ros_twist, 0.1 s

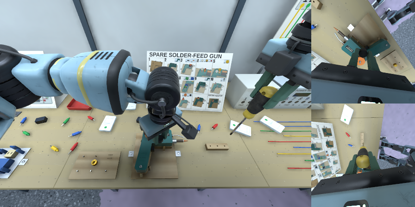R 416 -267 297, 0 0 -100, -98 -22 0, 31. L 398 -15 134, 0 1 -100, -55 84 0, 25. Base. Head 0 45. Camera 203 0 493, 71 0 -71, 0 -100 0

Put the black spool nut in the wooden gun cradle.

right_twist: {linear: {x: 0.000, y: 0.000, z: 0.000}, angular: {x: 0.00, y: 0.00, z: 0.00}}
right_gripper: {position: 0.000}
left_twist: {linear: {x: -0.163, y: -0.112, z: -0.095}, angular: {x: 0.01, y: 0.03, z: -1.19}}
left_gripper: {position: 0.019}
cmd_vel: {linear: {x: 0.000, y: 0.000}, angular: {z: 0.00}}
head: {pan: 0.00, tilt: 0.00}
